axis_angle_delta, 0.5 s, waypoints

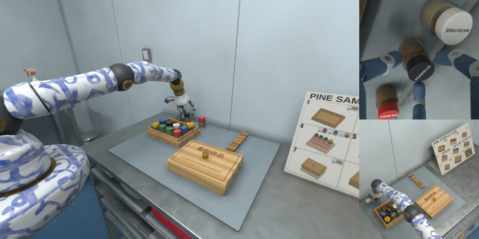R 806 19 912, 36 1 -93, 93 1 36, 49, tips 0 -32 146, 28 16 146, -28 17 146. Base. Camera 73 -574 1282, 69 61 -39, 65 -76 -5

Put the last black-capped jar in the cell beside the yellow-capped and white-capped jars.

position: -0.1 0.1 0.1; gripper: 4.1; thumb: 0.0 0.4 0.0; index: -0.4 -0.2 0.0; middle: 0.4 -0.2 0.0
base: 0.0 0.0 0.0
